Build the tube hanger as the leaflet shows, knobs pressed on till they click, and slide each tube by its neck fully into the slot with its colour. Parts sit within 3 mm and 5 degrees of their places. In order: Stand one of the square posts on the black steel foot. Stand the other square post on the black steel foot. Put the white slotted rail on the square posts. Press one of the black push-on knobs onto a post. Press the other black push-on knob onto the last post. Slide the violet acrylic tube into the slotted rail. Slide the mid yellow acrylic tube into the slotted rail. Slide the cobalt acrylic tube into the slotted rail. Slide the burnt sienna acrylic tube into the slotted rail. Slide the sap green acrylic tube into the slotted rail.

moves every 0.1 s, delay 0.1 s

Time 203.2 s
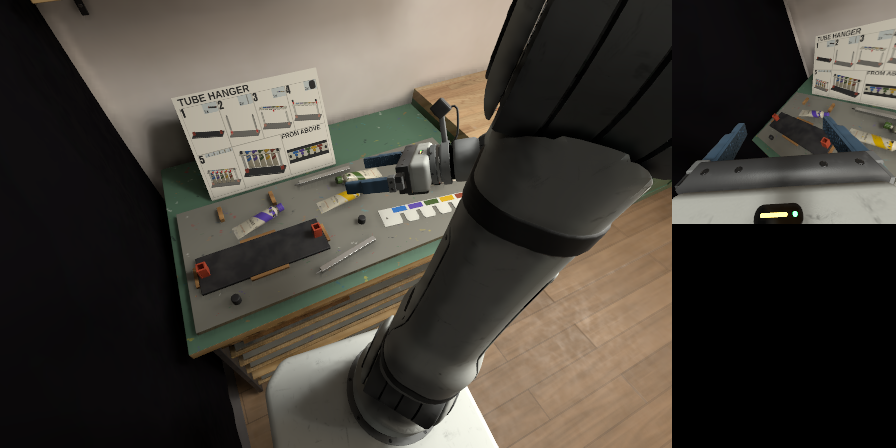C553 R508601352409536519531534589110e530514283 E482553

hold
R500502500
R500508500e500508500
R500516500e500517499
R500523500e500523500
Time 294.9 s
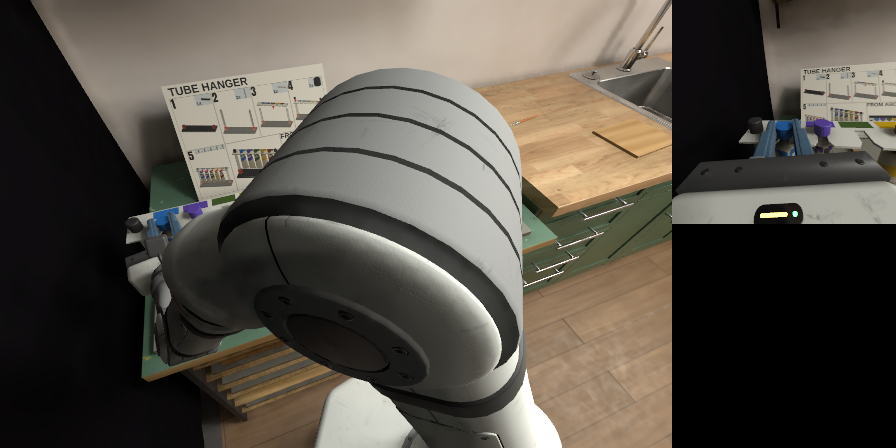C549 R423603339450505587587499550022e504525269 E514549

R496500508
R497500505
hold
hold
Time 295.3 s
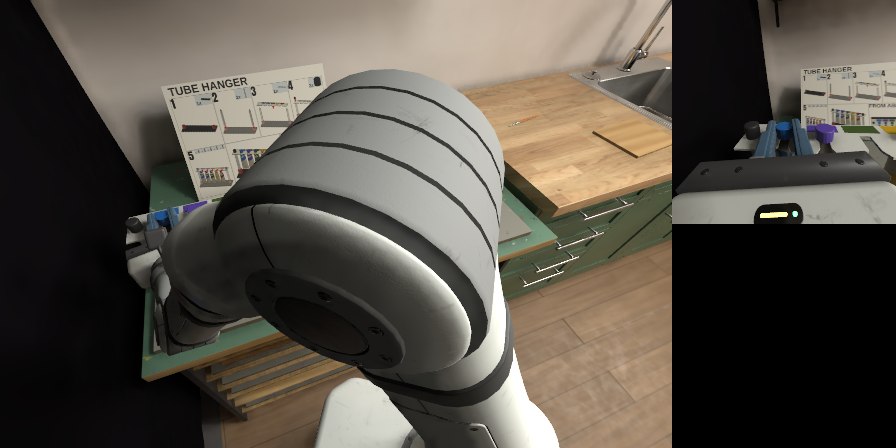C549 R421603342450505586587499550022e503525270 E514549

R501499500
hold
hold
R500500500501500500512
R500501500
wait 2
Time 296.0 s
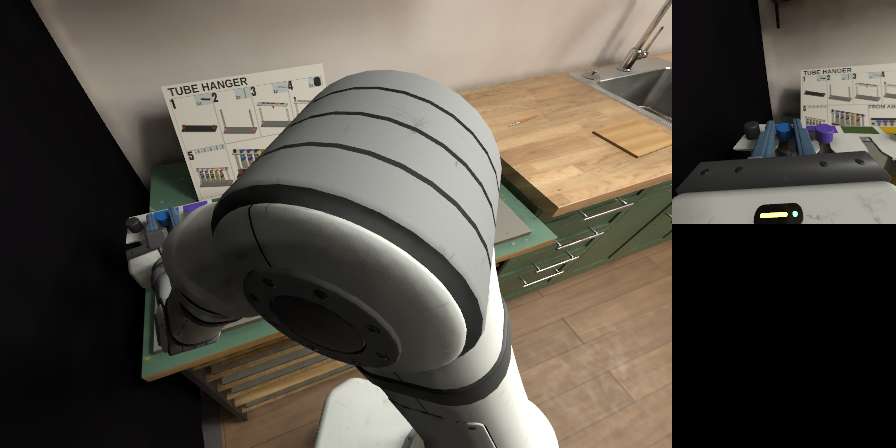C549 R422603342450504586587499550030e502526270 E514549

hold
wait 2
R505499491
R511498481
R518496475499500500500
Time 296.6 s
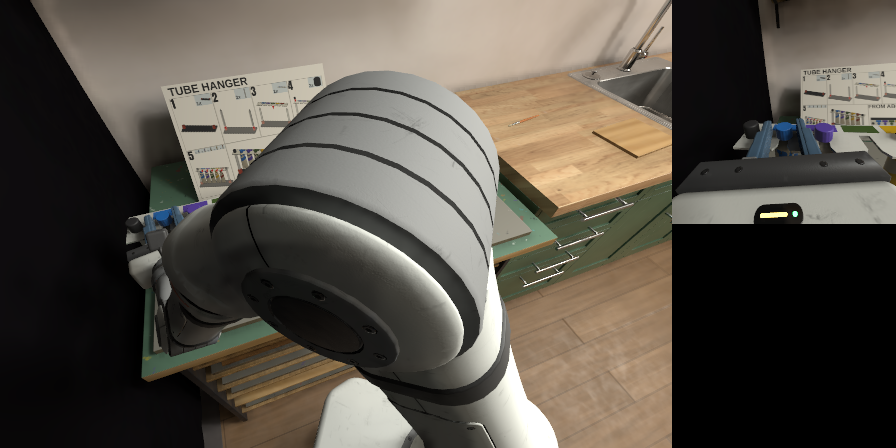C549 R422603341450504587587499550034e503525269 E514549

R523495478
R537493491497504502500
R551490504495509505500
R562488517494514507500
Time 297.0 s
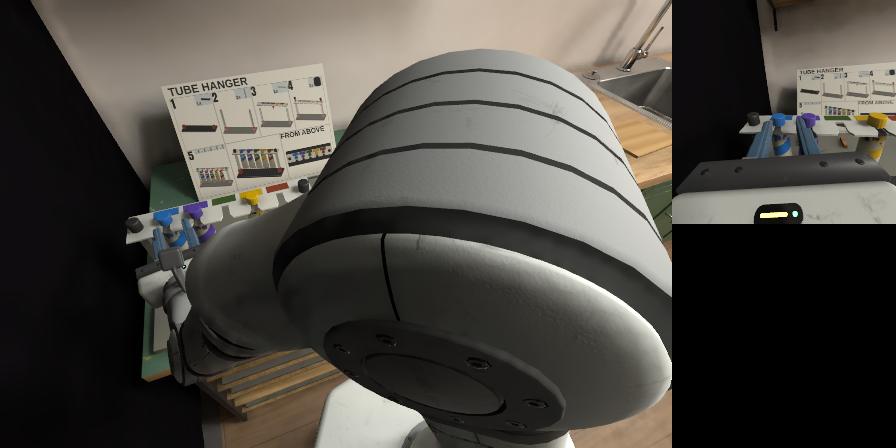C549 R435600333453506588588502547034e515520264 E514549

R566487524493516508500
R568488528493517508500
R569488530493518508500
R568491532493519508500
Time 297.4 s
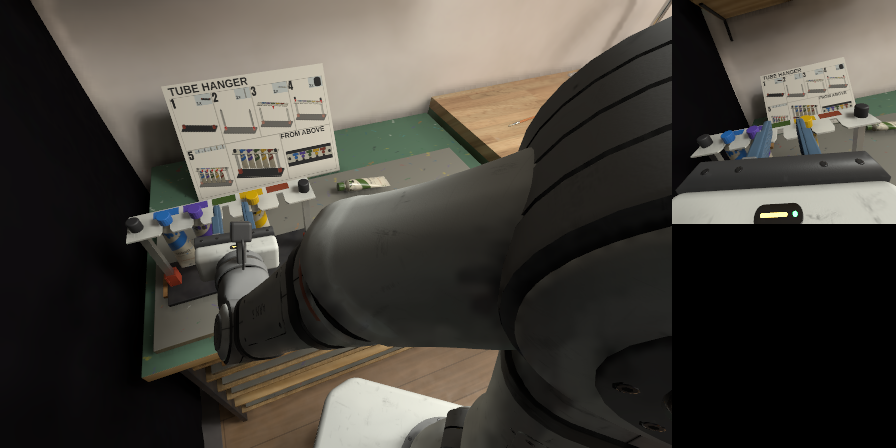C549 R461596343471510595595515527034e531516260 E514549

R567493534492521509500
R567498535490522509500
R566503536489523510500
R564511536487524510500
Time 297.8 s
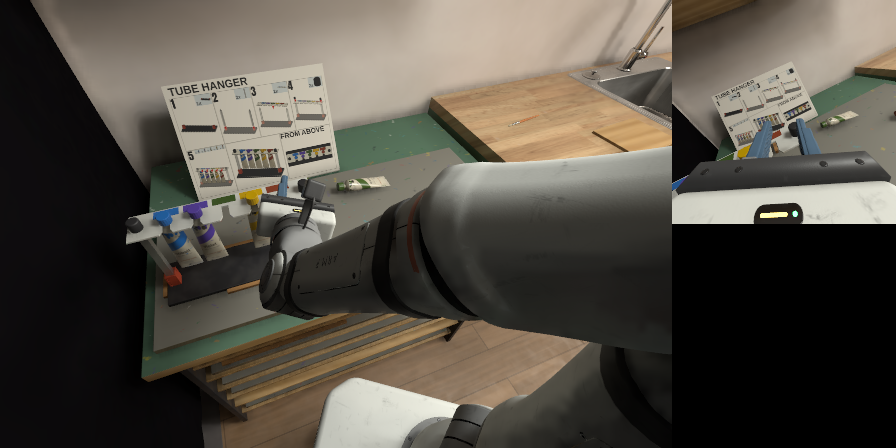C549 R488594356497521598596528497034e540515257 E514549

R563518536485525510500
R560526535483524510500
R558533533482524510500
R555538532483524511500
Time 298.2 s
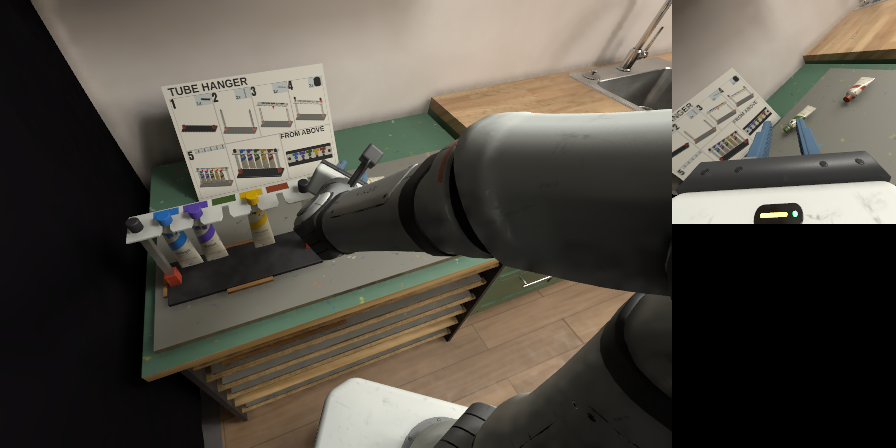C549 R513602371524542588584536460034e538516263 E514549

R553540532484523511500
R551542532484522512500
R549543531485522512500
R547542530488521511500
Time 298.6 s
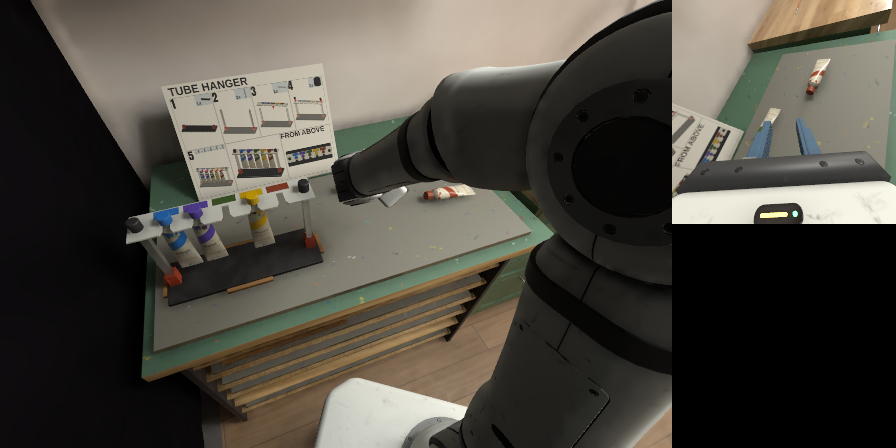C549 R532616382538562568564535432034e535518277 E514549

R544540527490519510500
R538533523492516509500
R530526518494512507500
R520518512497508505500
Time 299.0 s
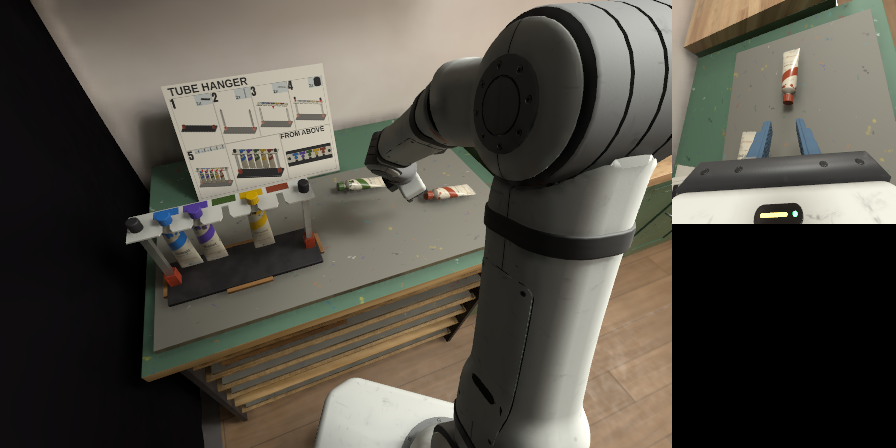C549 R550633393543578544536530412034e537527299 E514549

R513512508498506503500
R507505504499503502500
hold
hold
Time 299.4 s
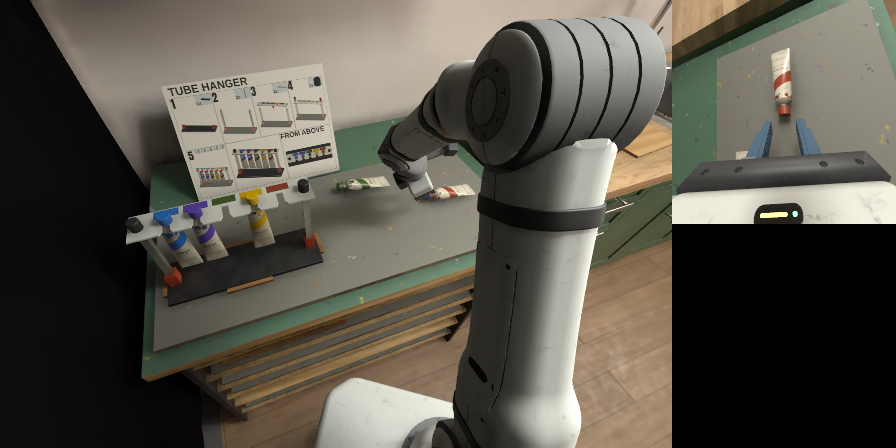C549 R555638396543581539528529408034e538529304 E514549

hold
hold
R503509504500500500507
R506517507
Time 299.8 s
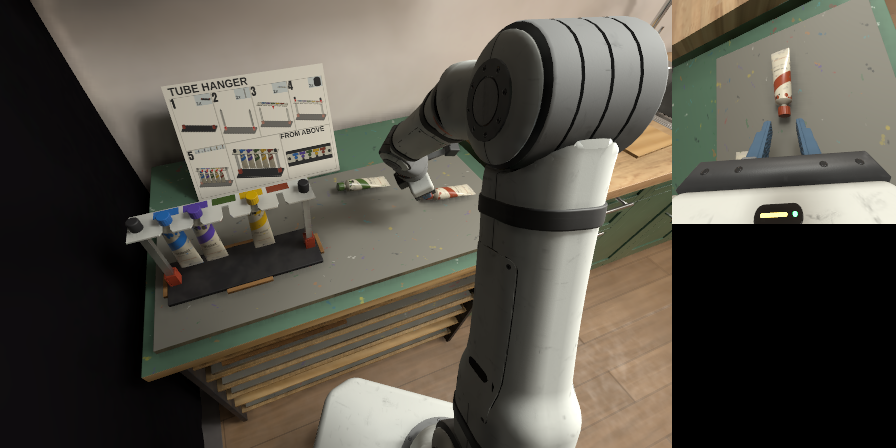C549 R555638396543581539528529409034e538529304 E514549

R510523510
R510522510
R509519508
R508515506
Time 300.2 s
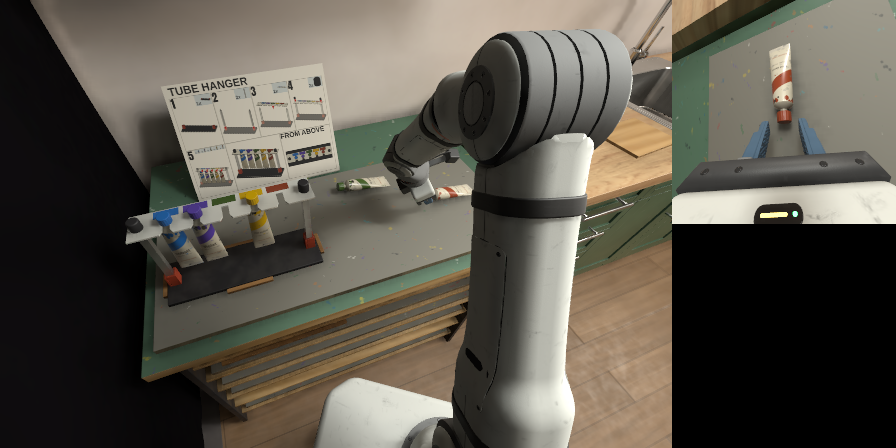C549 R559646400543582539528529408041e540534312 E514549

R505508504
hold
hold
hold
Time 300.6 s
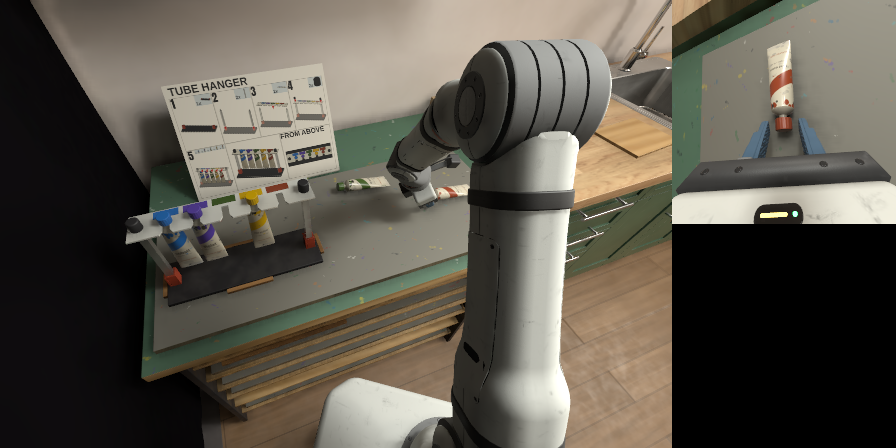C549 R561650402543582539528529409041e540535314 E514549

hold
R500500500500500500460
hold
hold
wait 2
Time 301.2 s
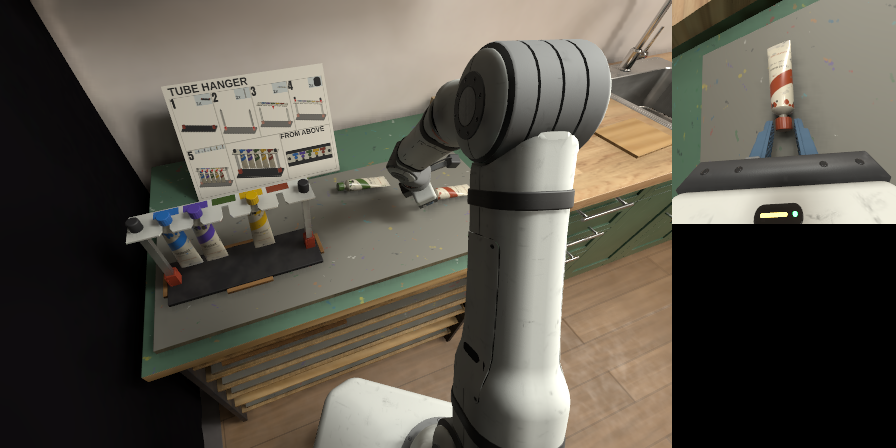C549 R561650402543582539528529409023e540535314 E514549

hold
R500498499
R499488500
R498476499501501500500
R493466495505504502500
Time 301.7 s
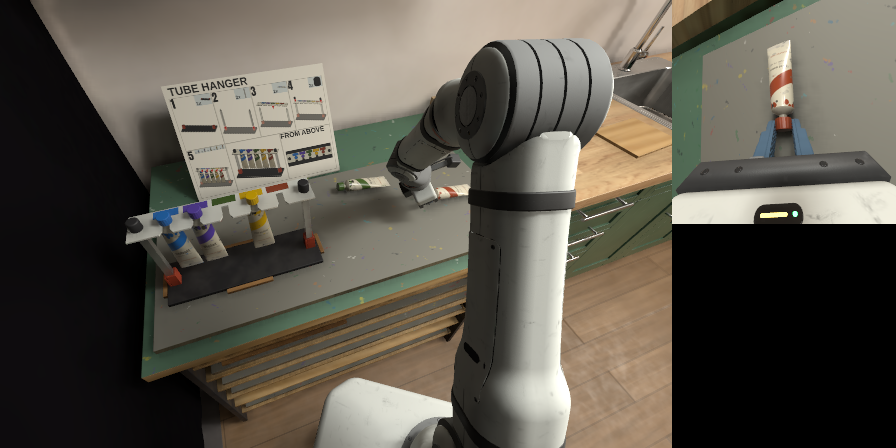C549 R560647402543582539528529408022e540534311 E514549

R485463489509509506500
R471466478514515512500
R458472467517519518500
R450477460518521522500
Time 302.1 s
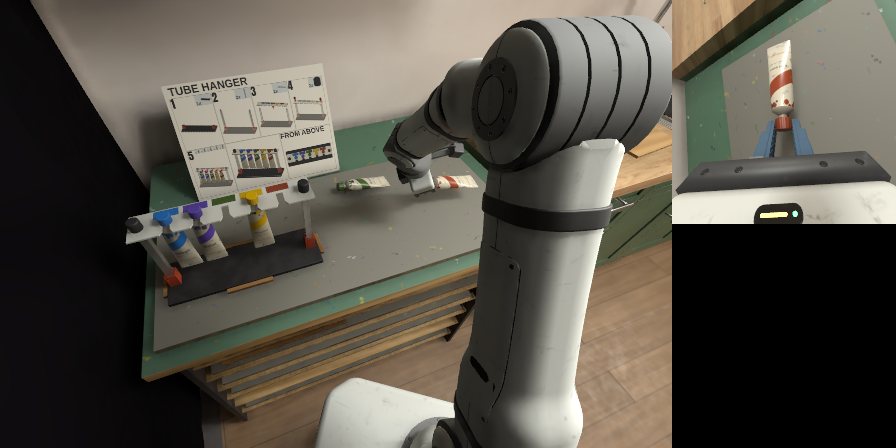C549 R552633395539580545510545411022e538525296 E514549

R449479459517521524500
R450481460516520524500
R451481461515519523500
R452482461514518524500
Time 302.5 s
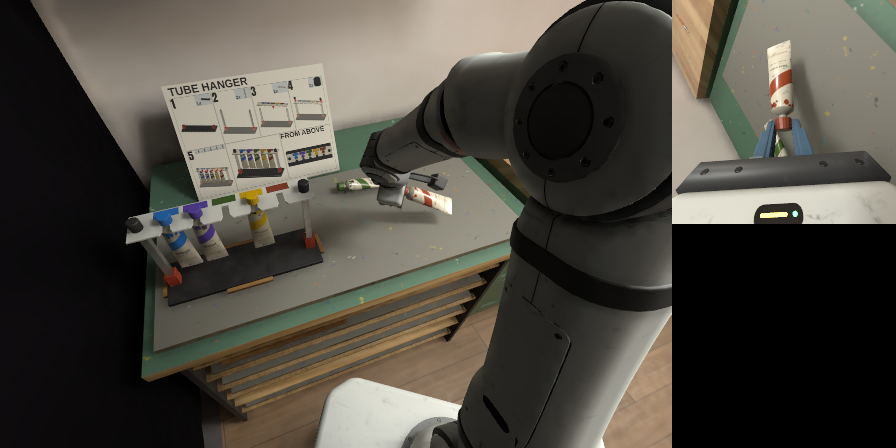C549 R532625379528579554468561427022e537518277 E514549

R453482462514518524500
R453481462513518525500
R453481462512517525500
R453481462510516526500
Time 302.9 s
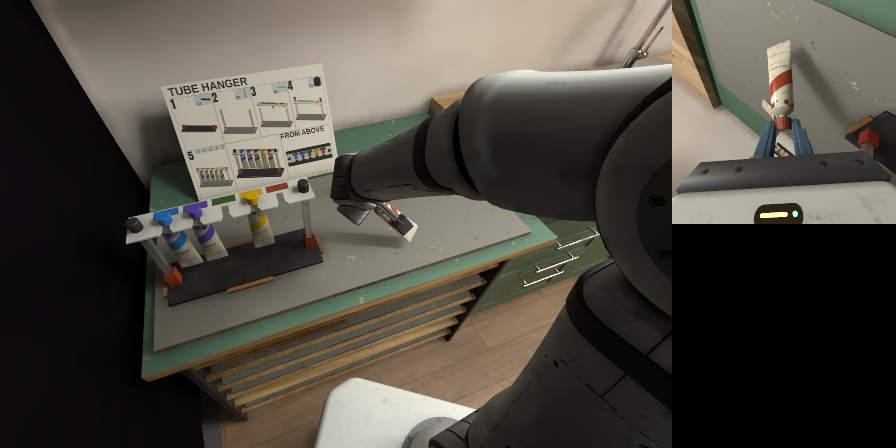C549 R513617364516575564432556452022e540515260 E514549

R452481463509516527500
R451480466509516528500
R451481470508516527500
R453483480507514525500
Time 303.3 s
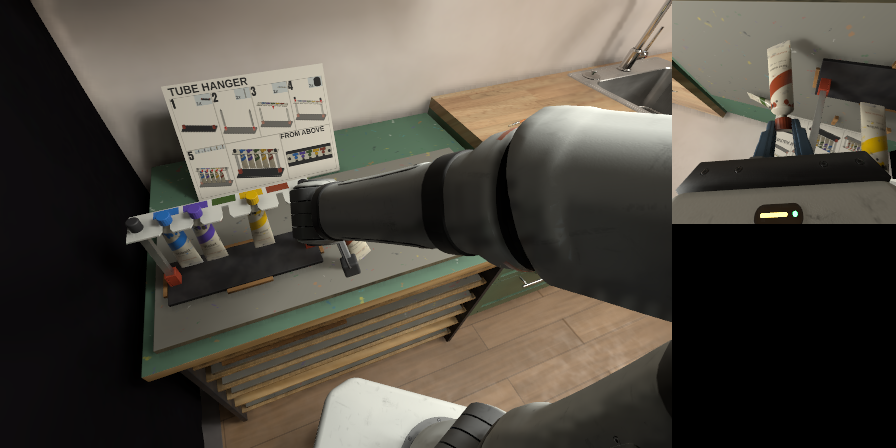C549 R494609349504570571408530476022e545515252 E514549

R456486490505512522500
R466491497504510517500
R476494501503507512500
R488497501
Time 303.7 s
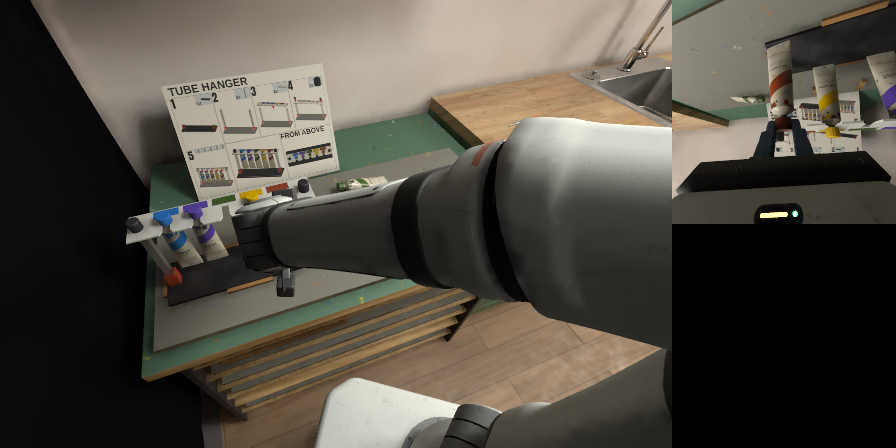C549 R479604345498565576400504494022e542515254 E514549

R495498501
R499499500500500501500
hold
hold
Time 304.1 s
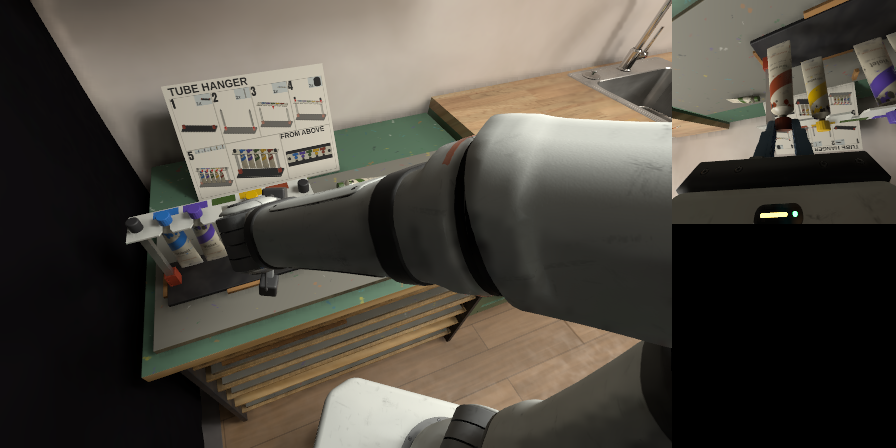C549 R477604345496565576400500495022e542515255 E514549

hold
R498499508
R496499516
R494499520
R494499518
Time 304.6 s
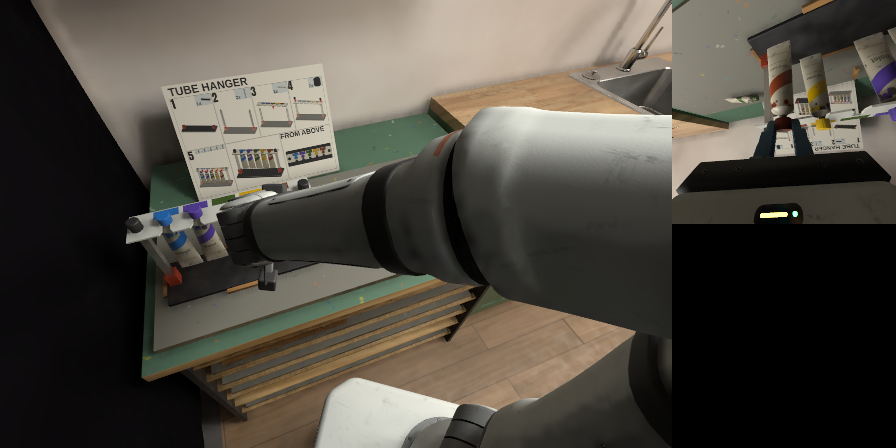C549 R476604349496565576400500495022e539515257 E514549

R495499516
R495500515
R497500509
hold
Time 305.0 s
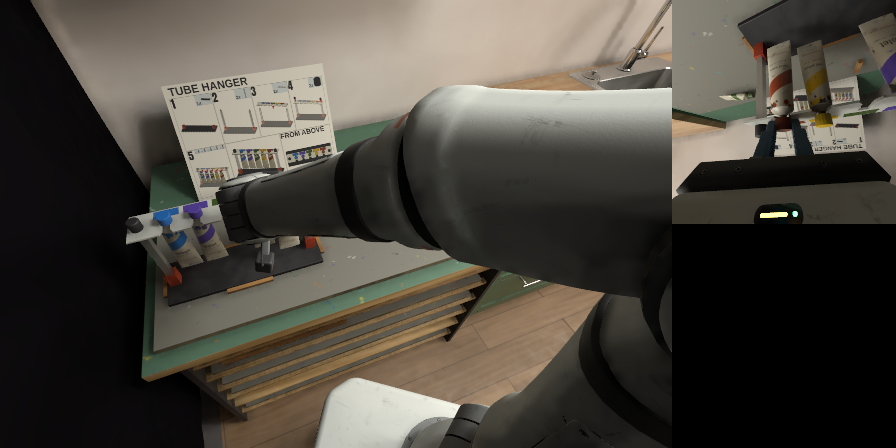C549 R473604356496565576400500495022e535516261 E514549

hold
R500499500
hold
R499500502
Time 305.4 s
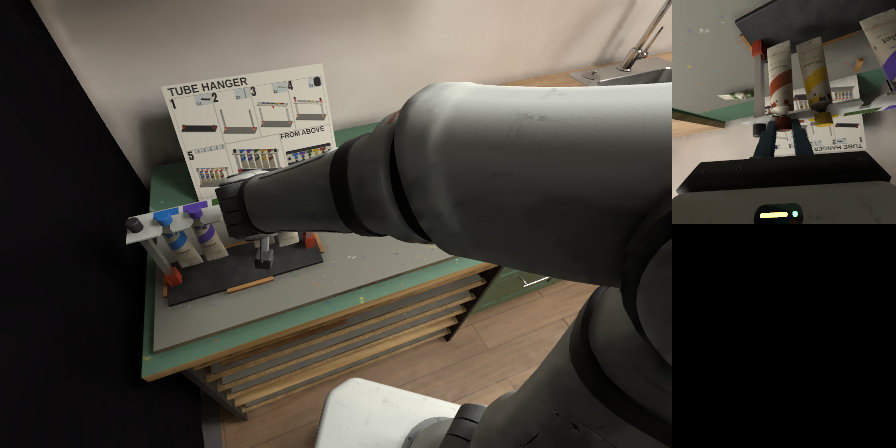C549 R473604356496565576400500495022e535516261 E514549

R498500505
R497500508
R497500510
R497500508
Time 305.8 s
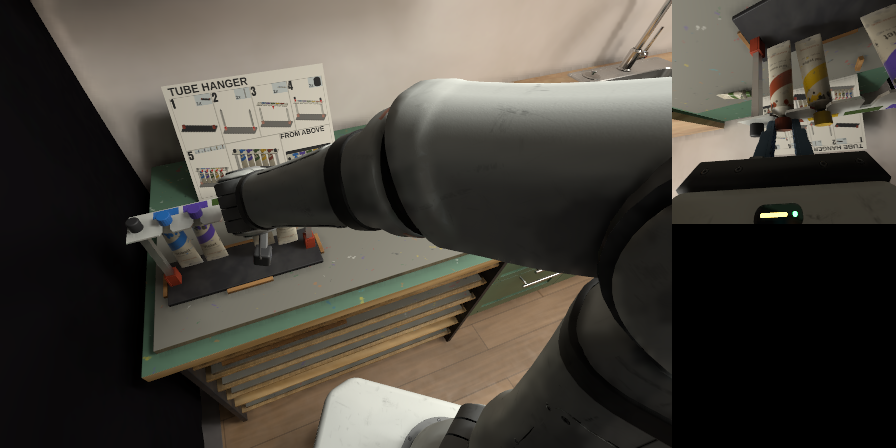C549 R472604358496565576400500495022e533516262 E514549

hold
hold
hold
hold
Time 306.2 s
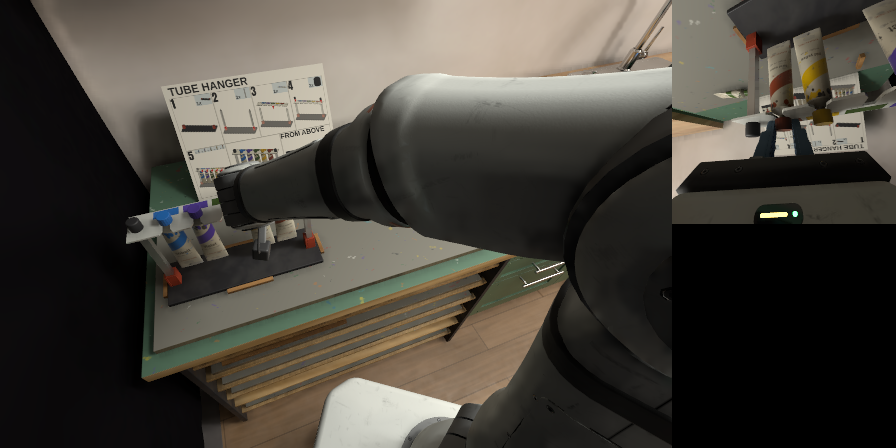C549 R472604360496565576400500495022e533516263 E514549

R500500500500500499512
hold
hold
hold
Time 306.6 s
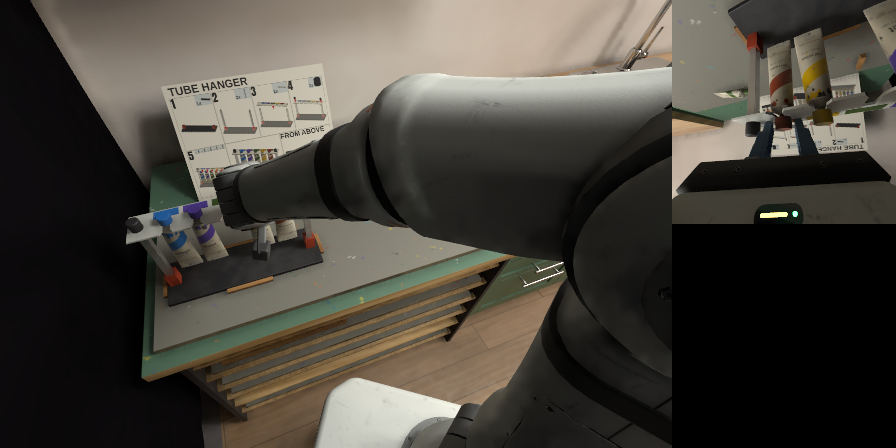C549 R472604360497565576400501495034e533516263 E514549

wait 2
R500493492
R501485485500500501500
R503478484500501502500
R506477494500504504500
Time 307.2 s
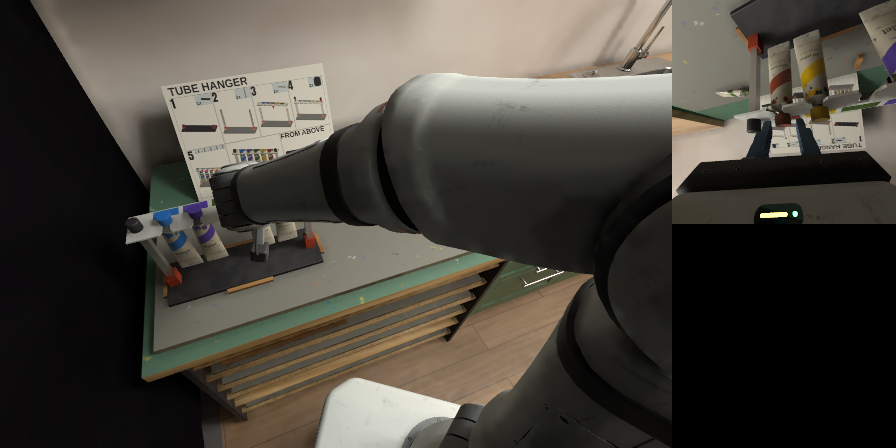C549 R472600356496564576400500495034e537515259 E514549

R513480516498511506500
R522486536496518509500
R529500550493525512500
R530514553490528515500
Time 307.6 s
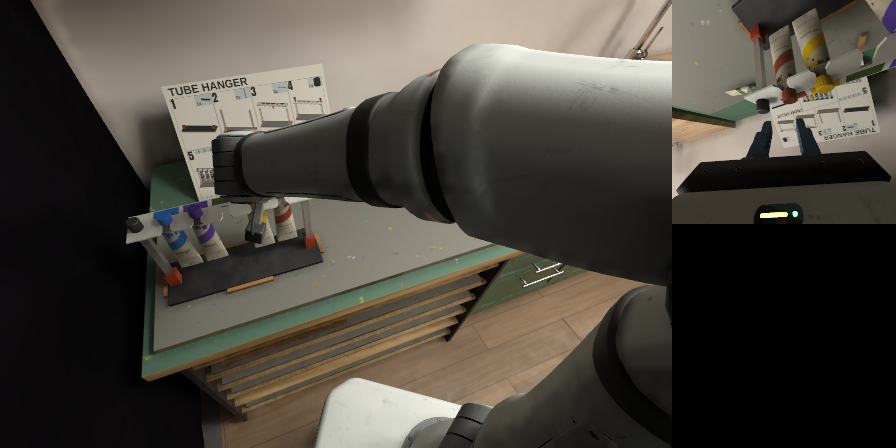C549 R477593362502566575401492509034e537515260 E514549

R528531550488528517500
R525542546486527518500
R523549542485527519500
R522550541484527521500
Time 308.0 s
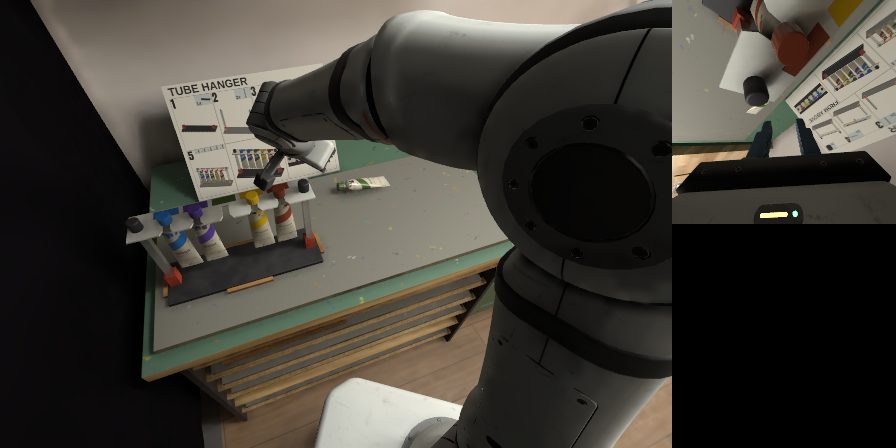C549 R489606384512582557419475553034e527521282 E514549

R522550539485526522500
R522548536487524521500
R519542530489520519500
R515534524492517516500
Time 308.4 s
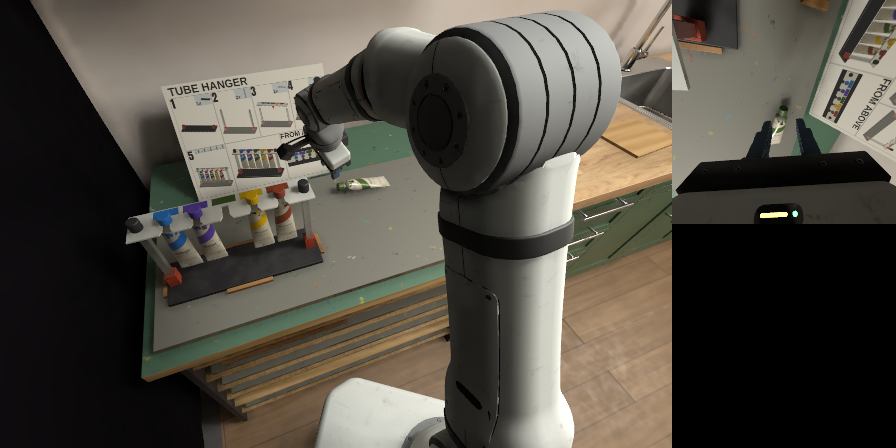C549 R498626399503594535452470583034e526530303 E514549

R511525518495512512500
R507517512497508508500
R504509506498504504500
hold
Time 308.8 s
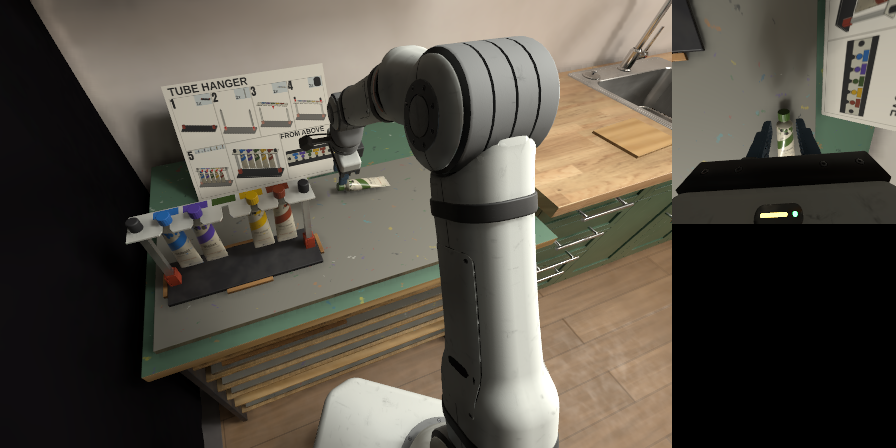C549 R502636406493596528471471591034e528535311 E514549

hold
hold
hold
R499509502500500500507
R499519504
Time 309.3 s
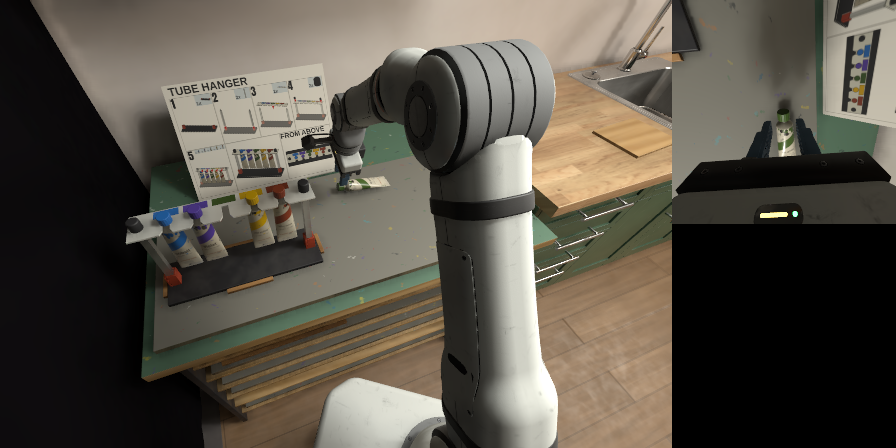C549 R502636406493596528471471591034e528536312 E514549

R498526507
R498526507
R498522506
R499518504
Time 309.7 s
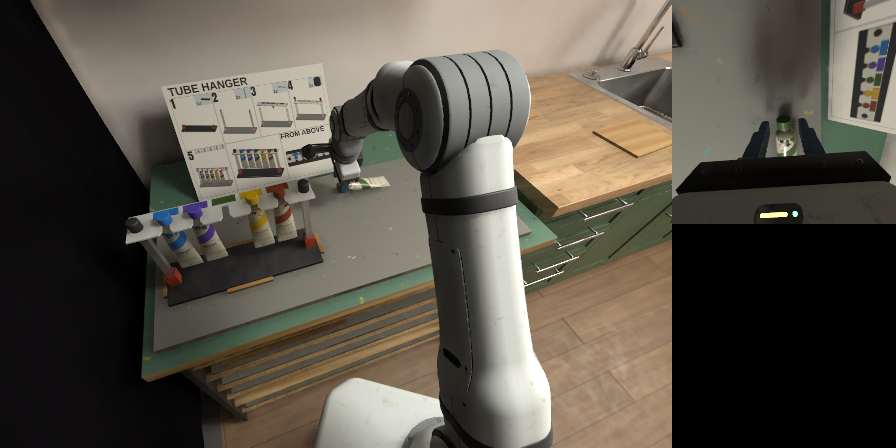C549 R501646409493596528471471591041e526540317 E514549

R500509503
hold
hold
hold
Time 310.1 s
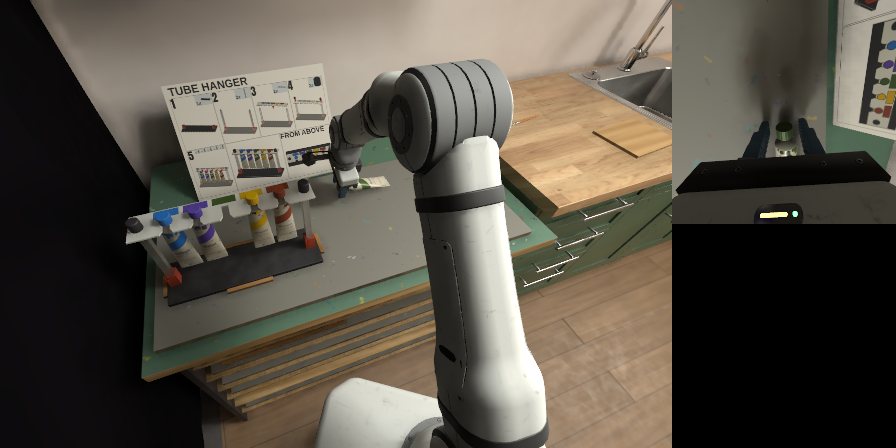C549 R501650410493596528471471591041e526542319 E514549

R500500500
R500500500501501500460
hold
R499500499500500500500
R500500500
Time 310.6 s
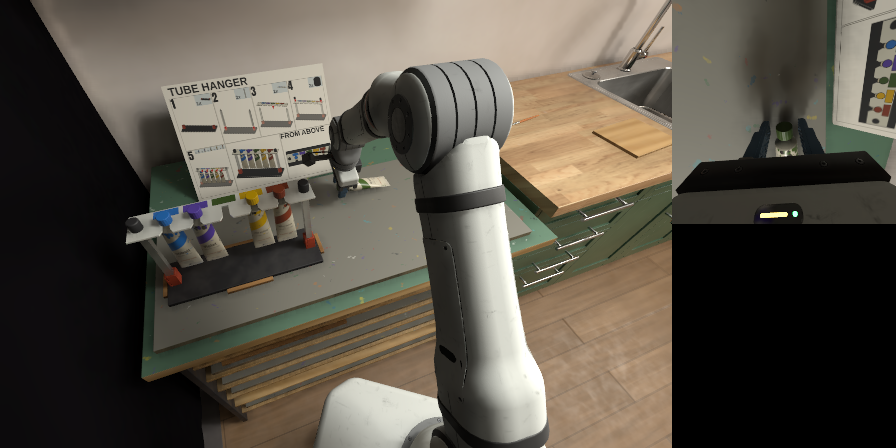C549 R501650410493596528471471591031e526542319 E514549

R500500500
hold
R500498500
R500488500
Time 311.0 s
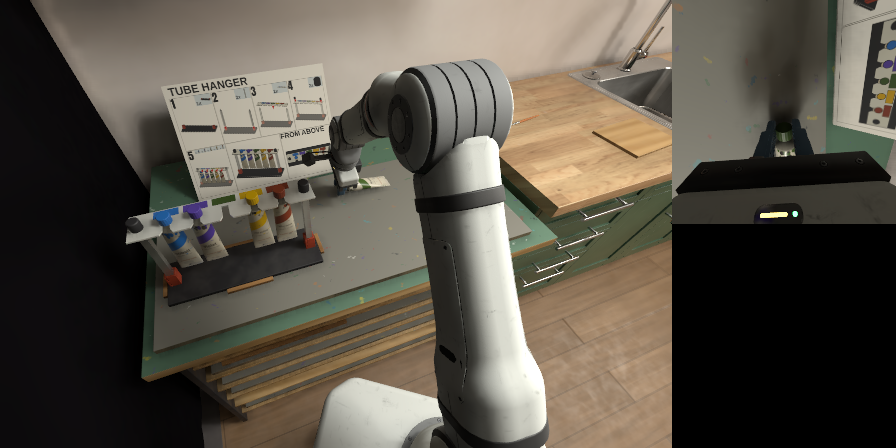C549 R501650409493596528471471591022e526542319 E514549

R499475499
R495463496501502502500
R490456492502504505500
R481448485503507510500
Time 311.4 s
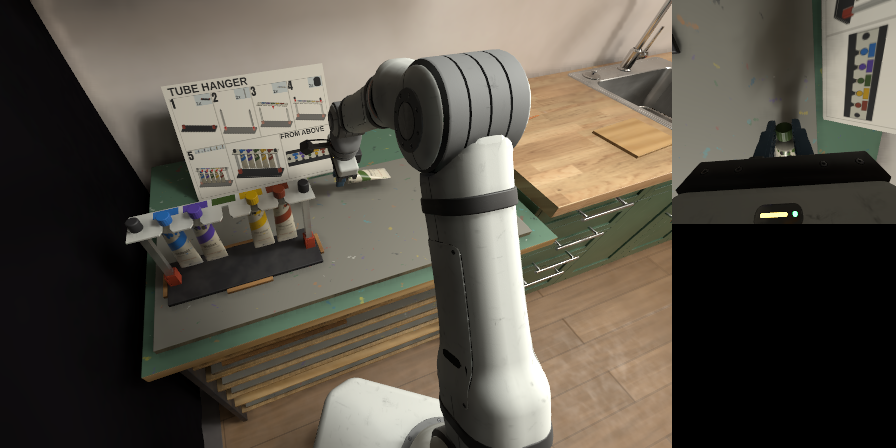C549 R499637408490595529475469592022e527536312 E514549

R475442478505510513500
R470440473508511516500
R468441470510511517500
R467443468513511519500
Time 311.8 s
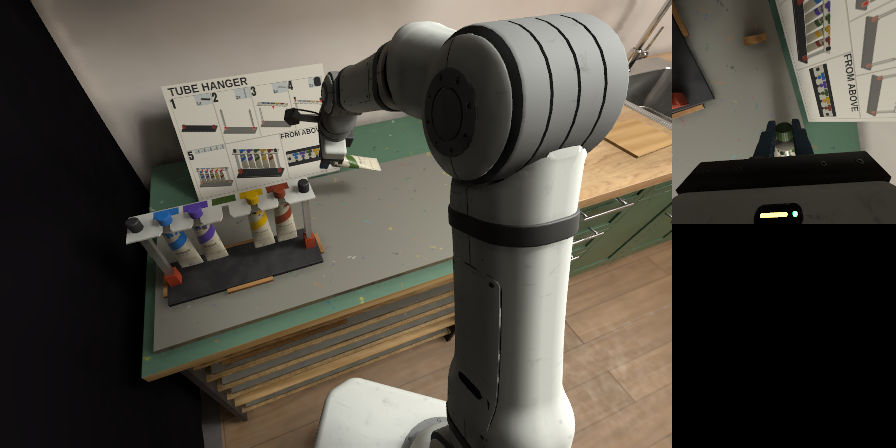C549 R488614398476588541496457590022e530525294 E514549

R467445466516510520500
R467448463521509521500
R467450462524508521500
R469452461526506521500
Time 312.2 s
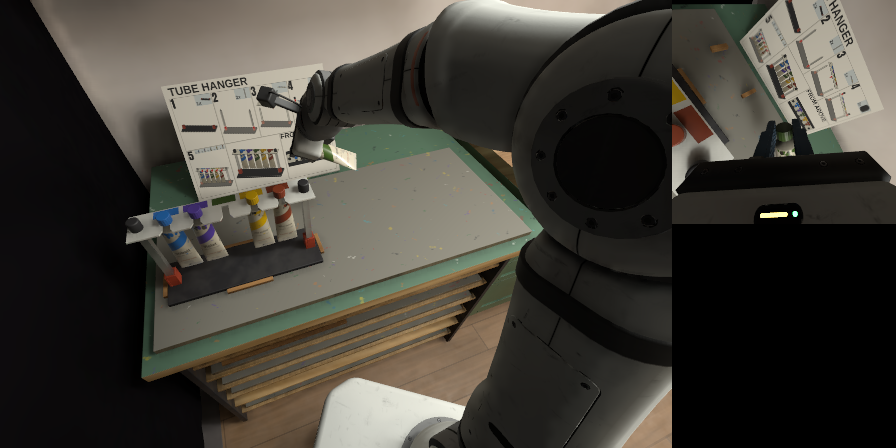C549 R474593384461564567523437574022e536517269 E514549

R471453460526505521500
R474453456526505520500
R476453450526506519500
R481457446523510520500
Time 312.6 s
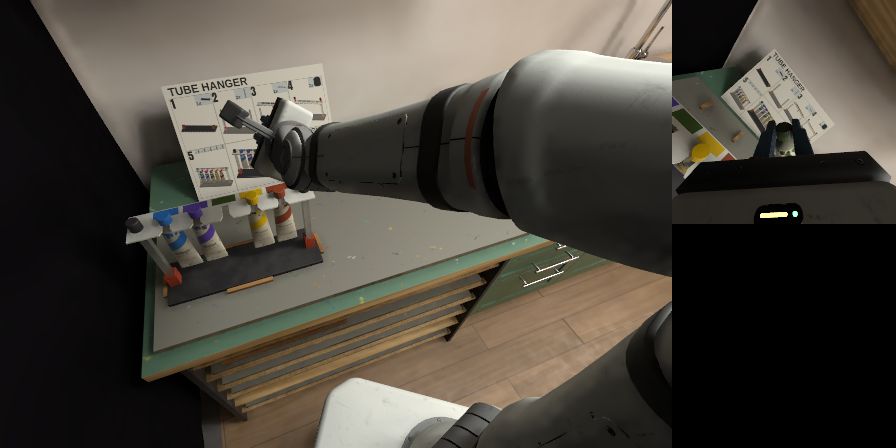C549 R463574366454523586548425546022e543515254 E514549

R486466444517514521500
R491486445507518520500
R494509448497520520500
R494536457490520522500
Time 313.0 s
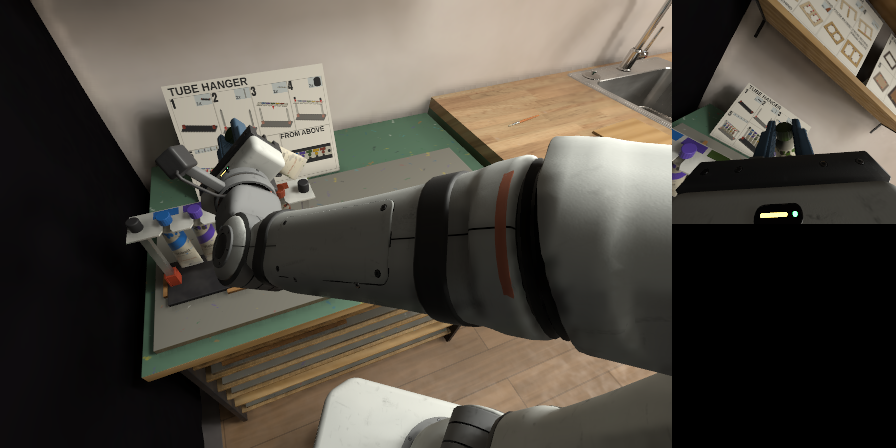C549 R460567343473502596575438522022e545515252 E514549

R491554467487518525500
R488562482488514528500
R486560494490511529500
R486551504493509527500
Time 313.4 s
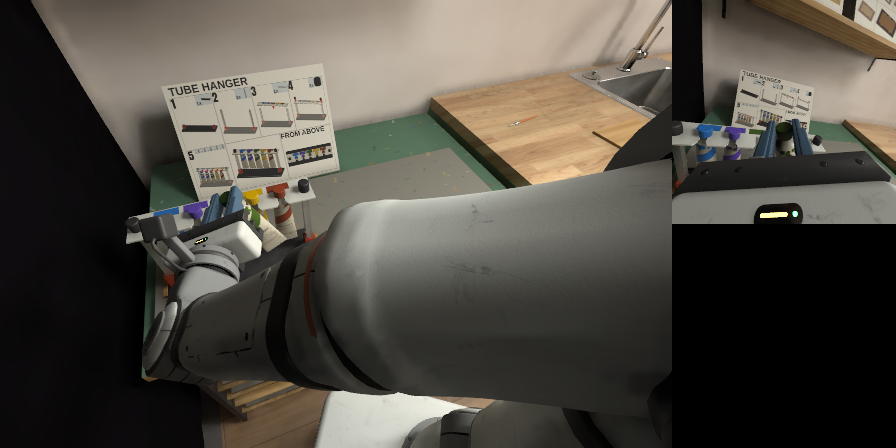C549 R456589334491512599596474512022e525517258 E514549

R487540507495507522500
R491528506497504516500
R494518505498503511500
R497508503
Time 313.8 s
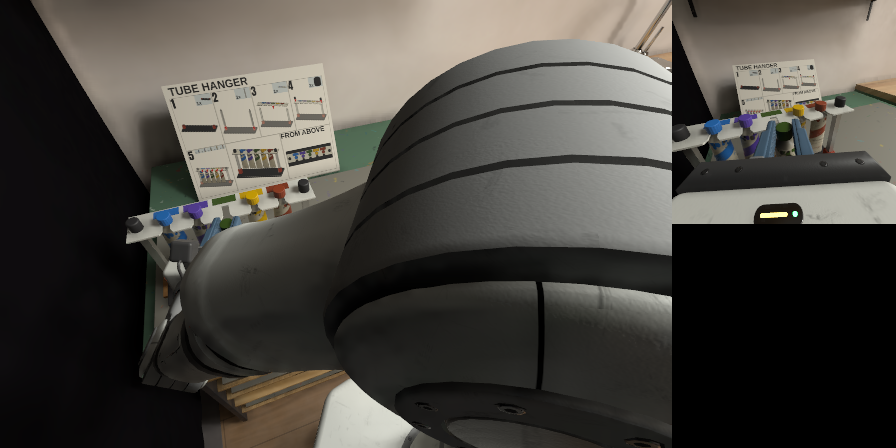C549 R452602336495515599600498505022e511521262 E514549

hold
hold
hold
hold
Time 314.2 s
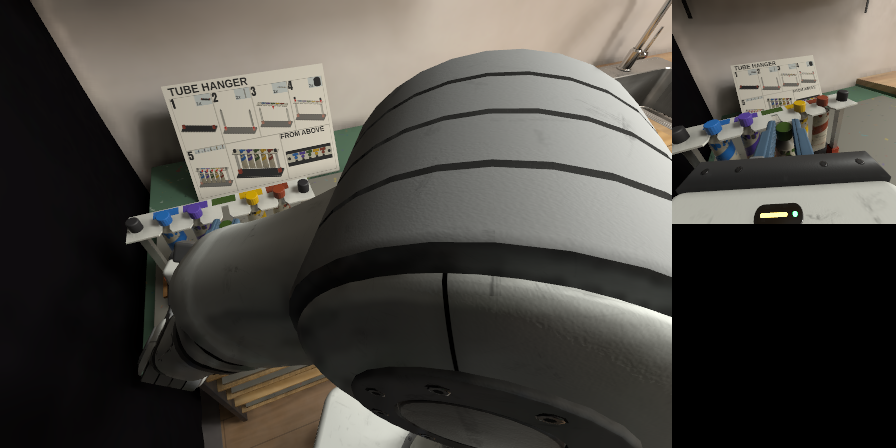C549 R452603337496515599600500505022e511521263 E514549

R497500508499499500500
R494500516
R493500520499499500500
R493500518
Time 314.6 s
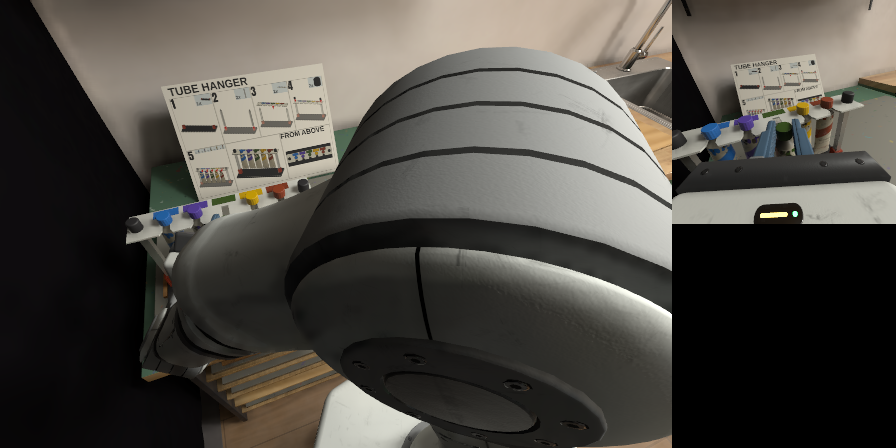C549 R450603342495517598600500506022e510522265 E514549

R495499516
R495499514
R497500509
hold
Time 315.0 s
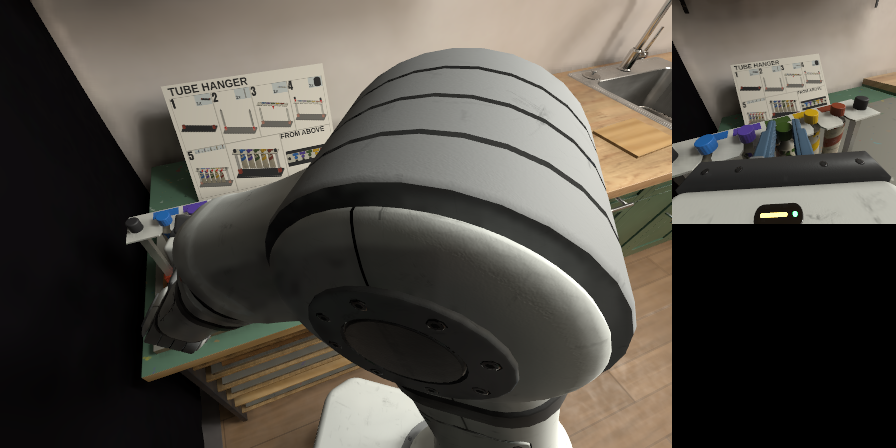C549 R448603347494517598600500506022e508523267 E514549

hold
hold
R498499503
R497499507
R497499509
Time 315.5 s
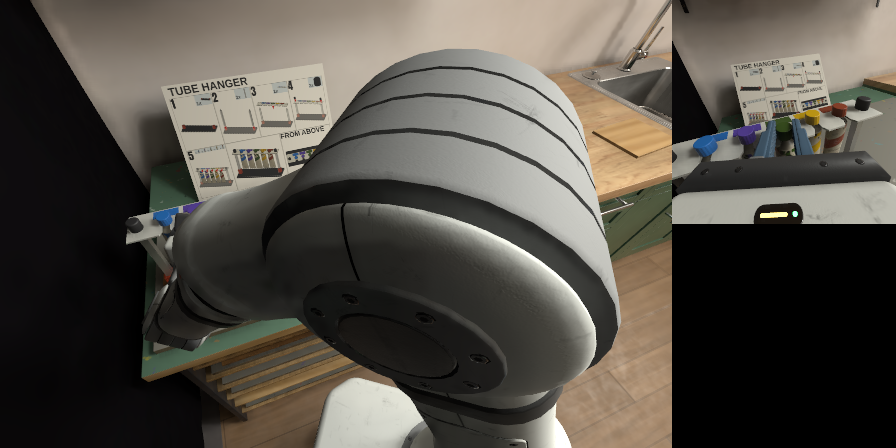C549 R448603348494517598600500506022e508523268 E514549

R498499509
R498499505
R499500502
hold
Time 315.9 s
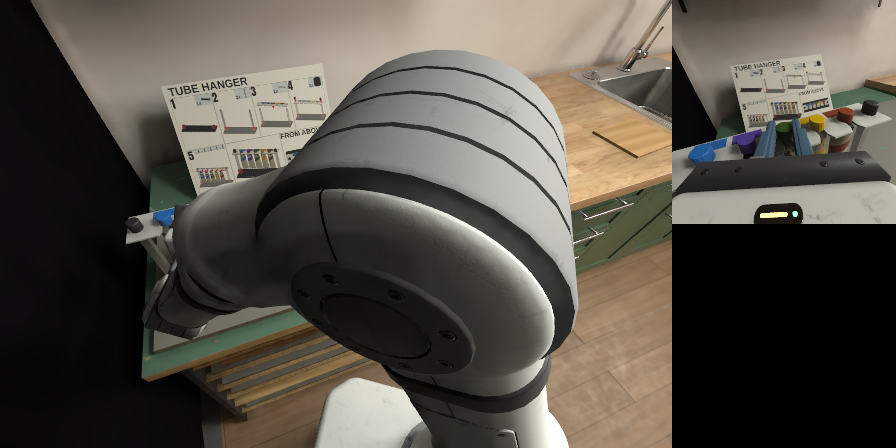C549 R447603351494517598600500506022e507523269 E514549

hold
hold
R500500500500500500512
R500501500
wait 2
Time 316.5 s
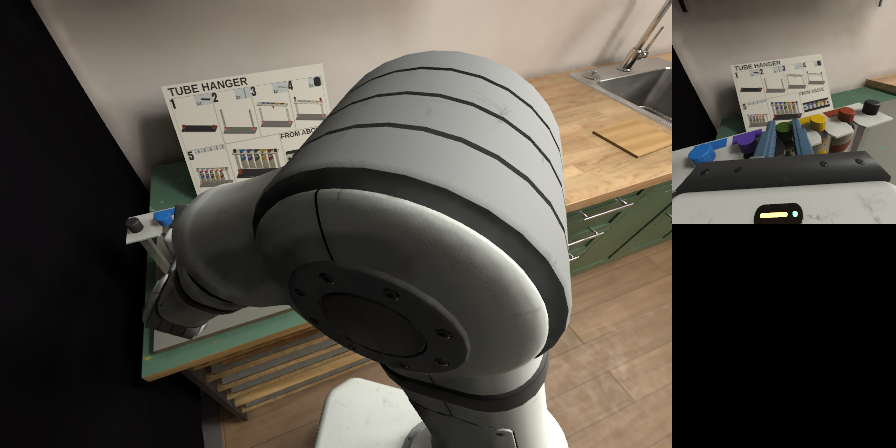C549 R447603351494517598600500506027e507524269 E514549

hold
hold
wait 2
R501497490
R501495479
